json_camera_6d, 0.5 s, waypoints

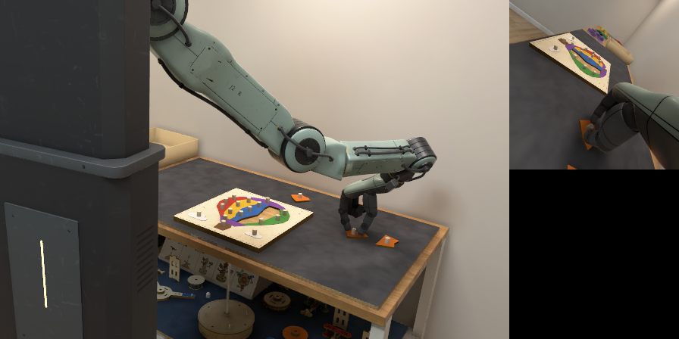R 269 154 1306, -8 94 32, -76 -26 59, 9, tips 19 36 149, 21 76 150, 8 53 90, -13 48 80. Base. Camera 579, 8 -94 -32
{"arm": {"position": [0.269, 0.154, 1.306], "rotation": [-0.641, 0.199, -0.742, -0.764, -0.262, 0.590], "gripper": 0.009, "thumb": [0.019, 0.036, 0.149], "index": [0.021, 0.076, 0.150], "middle": [0.008, 0.053, 0.090], "ring": [-0.013, 0.048, 0.080]}, "base": [0.000, 0.000, 0.000]}

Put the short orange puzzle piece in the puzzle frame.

{"arm": {"position": [0.269, 0.155, 1.307], "rotation": [-0.641, 0.199, -0.742, -0.764, -0.262, 0.590], "gripper": 0.000, "thumb": [0.019, 0.044, 0.148], "index": [0.022, 0.066, 0.149], "middle": [0.008, 0.053, 0.088], "ring": [-0.013, 0.048, 0.079]}, "base": [0.000, 0.000, 0.000]}
